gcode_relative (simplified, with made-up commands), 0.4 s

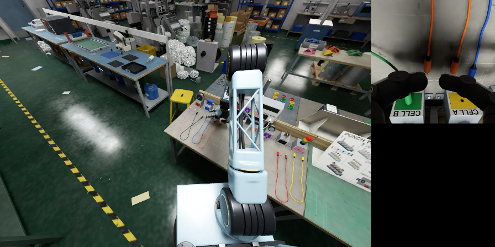R 757 -152 66, 20 -10 -97, 63 78 5, 14, tips 0 -20 158, 30 117 164, 0 18 160, -30 124 157. Base. Camera 17 200 902, 65 -3 -76, -5 -100 0

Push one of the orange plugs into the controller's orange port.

G91 G1 X-5.1 Y-2.9 Z-42.9 A0.5 B-0.1 C-0.5 S14.4
